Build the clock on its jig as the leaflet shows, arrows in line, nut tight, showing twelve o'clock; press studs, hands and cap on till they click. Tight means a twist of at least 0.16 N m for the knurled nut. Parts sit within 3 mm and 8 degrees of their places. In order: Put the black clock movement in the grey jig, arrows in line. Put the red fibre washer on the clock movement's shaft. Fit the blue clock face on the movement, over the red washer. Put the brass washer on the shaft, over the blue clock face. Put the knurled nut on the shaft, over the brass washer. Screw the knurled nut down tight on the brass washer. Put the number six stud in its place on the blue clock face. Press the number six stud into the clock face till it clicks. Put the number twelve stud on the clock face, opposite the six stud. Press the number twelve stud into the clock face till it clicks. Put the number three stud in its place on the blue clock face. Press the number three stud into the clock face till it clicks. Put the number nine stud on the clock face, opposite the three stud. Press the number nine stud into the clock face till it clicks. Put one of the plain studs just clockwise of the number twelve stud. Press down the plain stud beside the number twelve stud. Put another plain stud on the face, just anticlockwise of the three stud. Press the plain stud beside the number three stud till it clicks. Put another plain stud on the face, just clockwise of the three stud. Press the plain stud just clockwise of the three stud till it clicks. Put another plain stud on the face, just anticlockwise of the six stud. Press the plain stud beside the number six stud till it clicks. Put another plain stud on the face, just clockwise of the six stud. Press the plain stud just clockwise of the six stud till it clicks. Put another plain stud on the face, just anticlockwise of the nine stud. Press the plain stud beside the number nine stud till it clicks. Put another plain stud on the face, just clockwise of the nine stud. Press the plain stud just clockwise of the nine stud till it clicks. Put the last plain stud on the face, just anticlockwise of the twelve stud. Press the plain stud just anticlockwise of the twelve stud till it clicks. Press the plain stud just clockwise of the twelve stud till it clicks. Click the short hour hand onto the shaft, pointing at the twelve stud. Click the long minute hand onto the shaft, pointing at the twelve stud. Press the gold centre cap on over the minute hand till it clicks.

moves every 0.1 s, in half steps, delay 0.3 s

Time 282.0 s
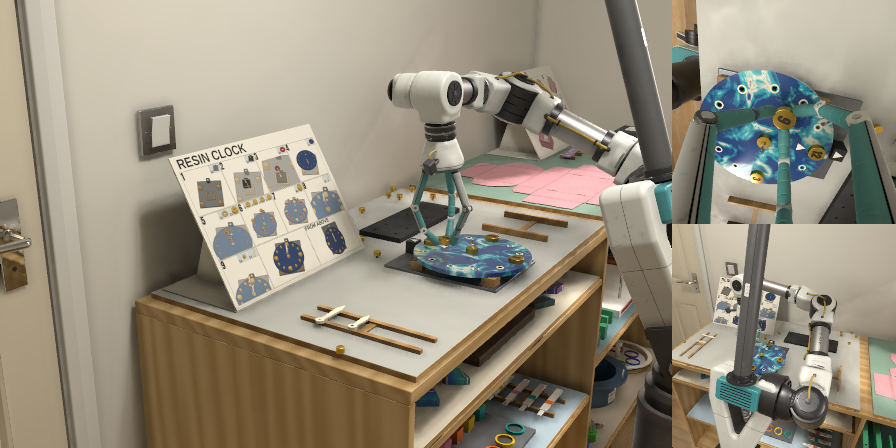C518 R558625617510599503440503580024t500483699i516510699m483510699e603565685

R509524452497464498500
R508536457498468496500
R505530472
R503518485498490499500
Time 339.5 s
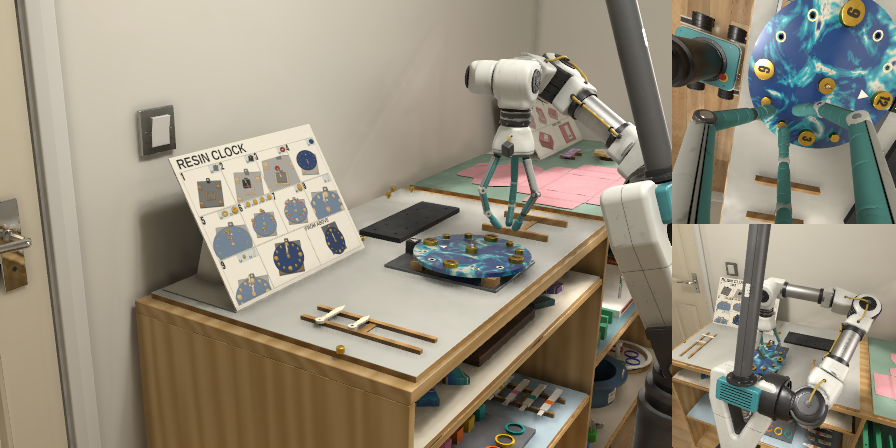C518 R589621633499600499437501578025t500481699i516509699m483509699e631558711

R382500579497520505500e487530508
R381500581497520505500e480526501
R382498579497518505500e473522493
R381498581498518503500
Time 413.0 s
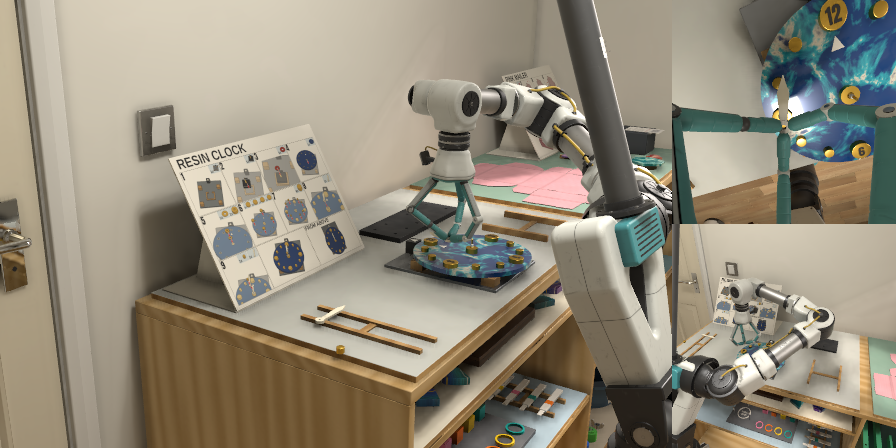C518 R560629614500600499599500511009t500490667i510506668m490505667e622572676

R536516540501474498500i495498497
hold
hold
Rt500504498
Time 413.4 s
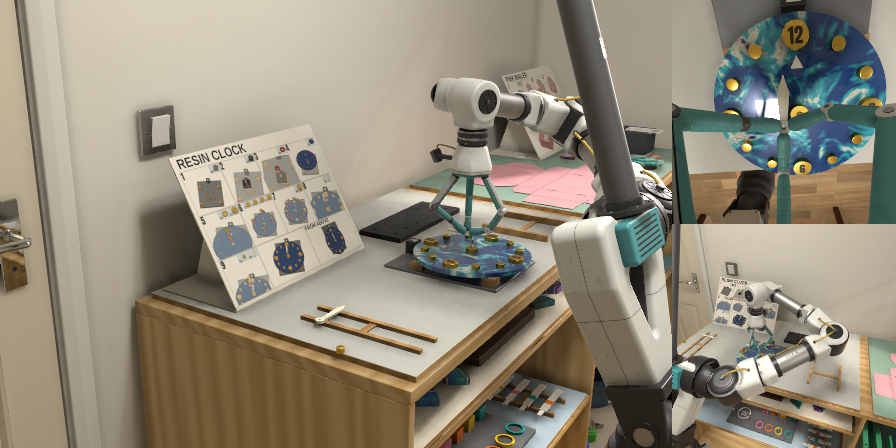C518 R571630626500600500593500536009t500490666i510506668m490505667e638579680

hold
hold
R502504497500504500500t500506496i491496495m509495494
R502508497500506500500t500508495i490495494m511494493
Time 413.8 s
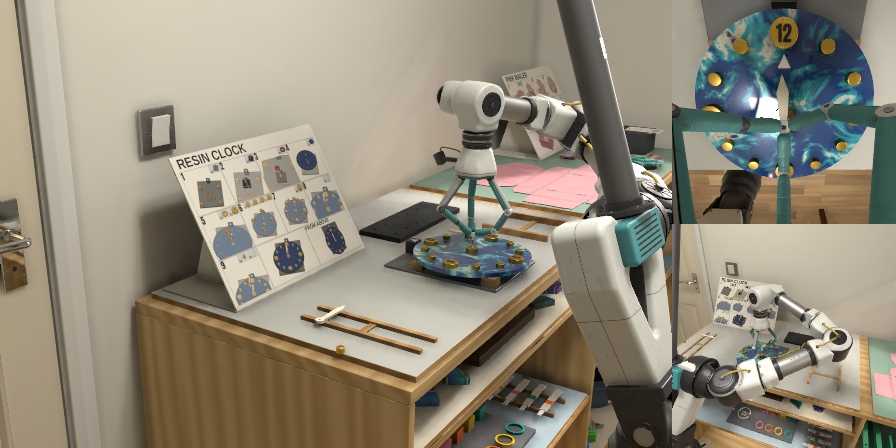C518 R573632629500600500591500542009t500490666i510506667m490505667e641581681

R504512498500506500500i489495494m511493493
R502512497500506500500
R502514497
R502514497
R502514497
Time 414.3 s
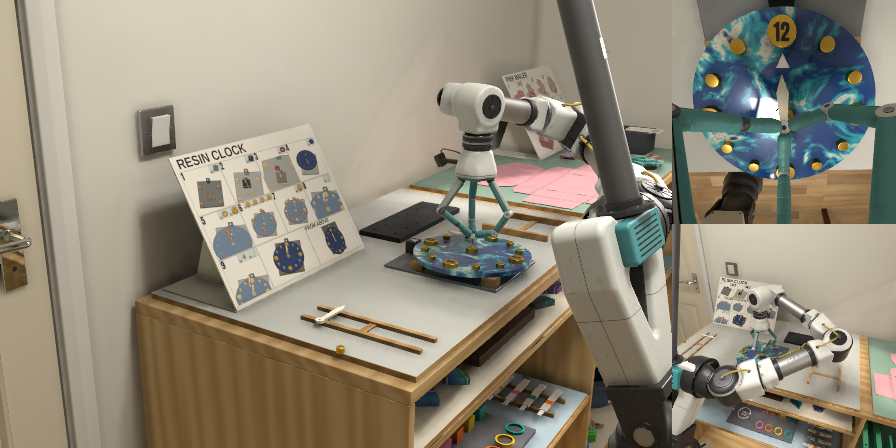C518 R574633629500600500592500540009t500491666i510506667m490506667e642582681

R500512497
R500512497
R500512497
hold
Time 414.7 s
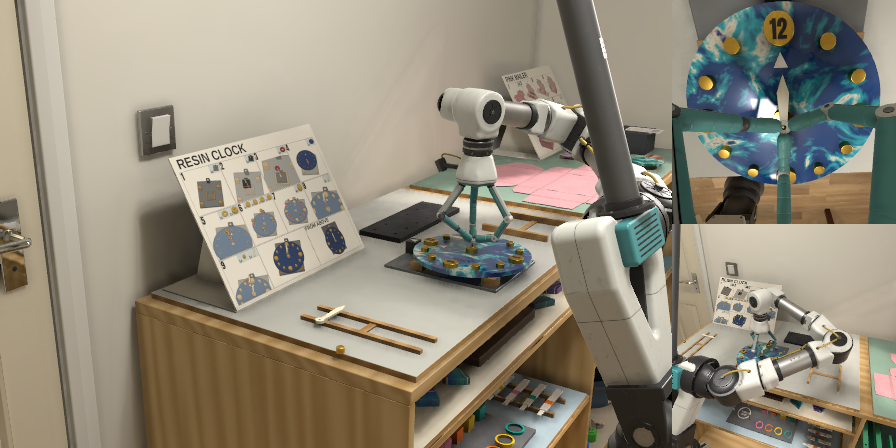C518 R574636629501600500592500538009t500491666i510506667m490505667e642583681

R500510497
hold
hold
R501504498
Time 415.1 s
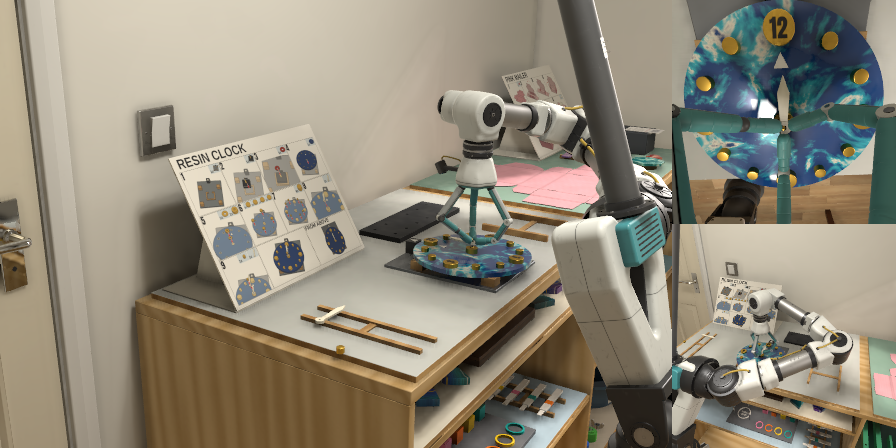C518 R574637629500600500592500538009t500491665i510506667m490506666e642583681

R501500498
R501498498
R500498497
hold
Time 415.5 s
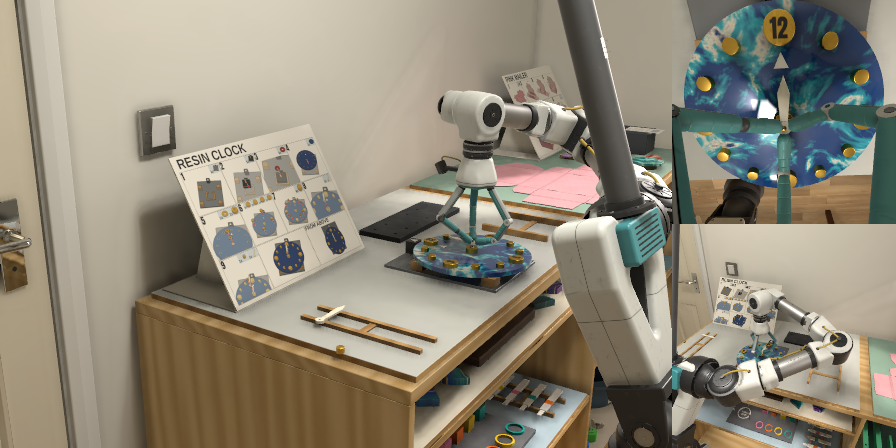C518 R574637629500600500592500538009t500491665i510506666m490506666e642583681

hold
R501500496
hold
R502500497
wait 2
R501502498
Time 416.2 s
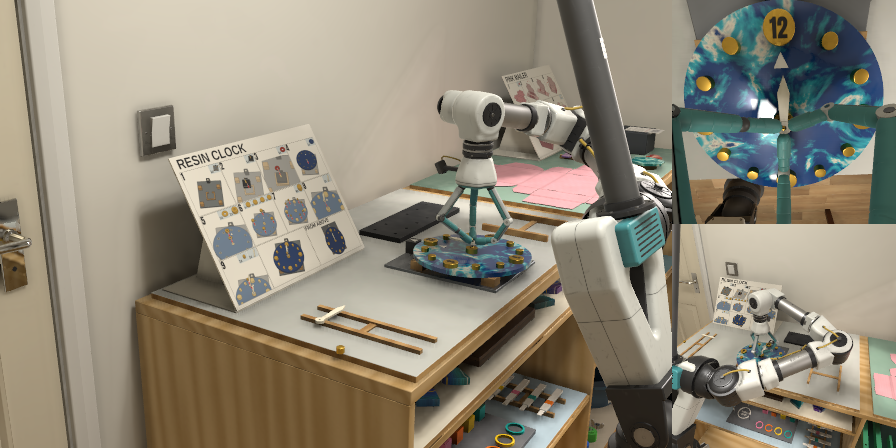C518 R574637629500600500592500538009t500491665i510506667m490506667e642583681

hold
R498502499
R500506497
R500510497
Rt500507497i489494494m512493493
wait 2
R501504498
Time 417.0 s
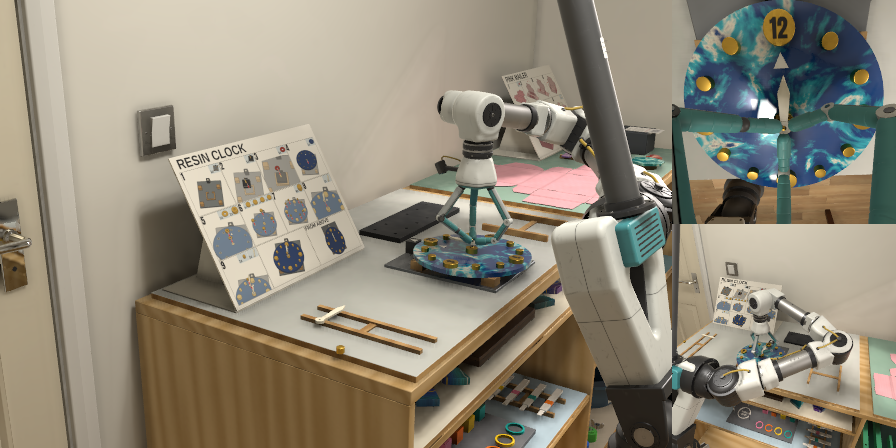C518 R574637629500600500592500538009t500491665i510506667m490506667e642584681

R501500498
R500498497
R498498499
R498500496
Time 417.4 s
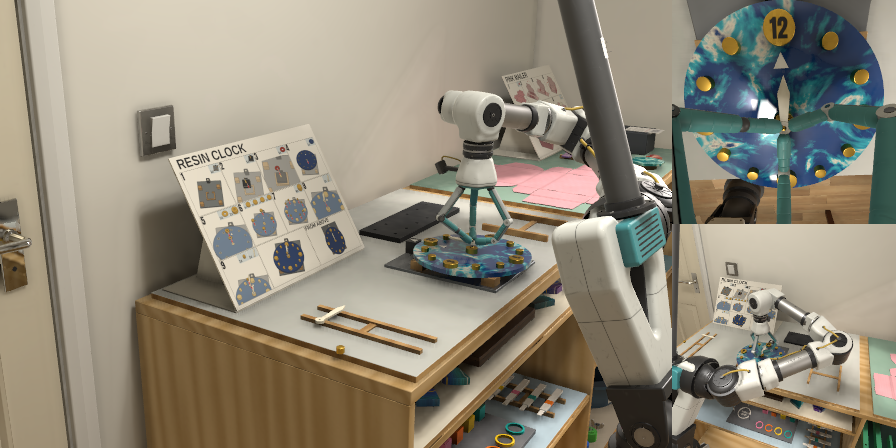C518 R574637629500600500592500538009t500491665i510506666m490506666e642584681

hold
R502500494
R505498493
R505498496
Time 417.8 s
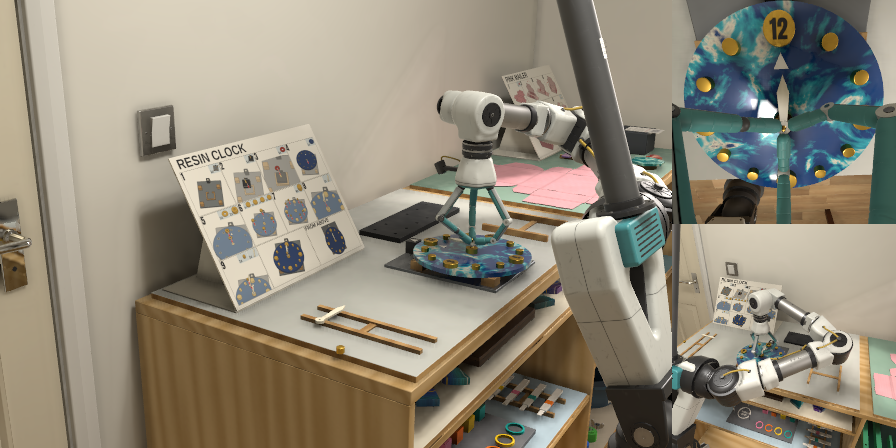C518 R574637629501600500592500538009t500490666i510506667m490505667e642584681

hold
R503498500
R502498501e512502501
R499500502e510500500
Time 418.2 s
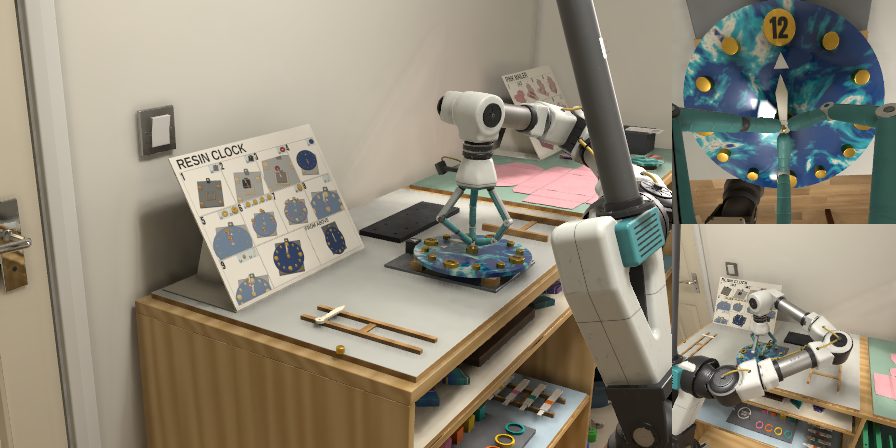C518 R574637629501600500592500538009t500490666i511505667m490505667e642584681

R496500499
R497502498
R501506496
R501506496
hold
